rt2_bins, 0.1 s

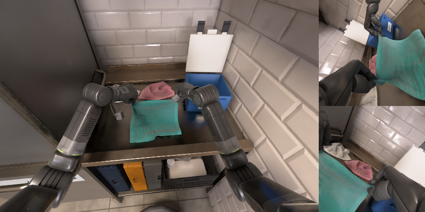R 577 -148 996, 29 16 -94, 94 13 31, 0, tips 15 39 124, 22 50 126, 6 48 125, -12 47 121, -27 49 109. L 576 80 1001, 42 3 -91, -51 83 -20, 0, tips 13 -42 124, 22 -51 126, 2 -48 125, -12 -47 122, -27 -49 109. Base. Head -6 46. Camera 73 -8 1476, 69 -7 -72, -10 -100 0

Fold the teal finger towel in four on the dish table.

0 135 129 121 127 129 128 255 128 128 128 128 128 128 128 128 128 128 128 128 128 128 128 135 129 121 129 127 126 255 128 128 128 128 128 128 128 128 128 128 128 128 128 128 128 128 128 128 128 128
